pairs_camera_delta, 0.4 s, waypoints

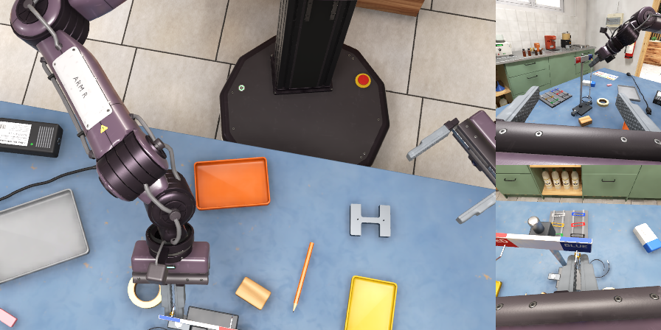R -114 228 1031, -1 87 50, -100 -2 1, 6. L 291 29 1006, -83 55 -8, -55 -78 29, 110. Camera 1328, 0 -27 -96

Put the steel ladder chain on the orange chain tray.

R: position x=+1 y=+0 z=+0 rotation rx=+0.0 ry=+0.0 rz=+0.1 grip=-5 | L: position x=+0 y=+0 z=+0 rotation rx=-0.1 ry=+0.0 rz=+0.0
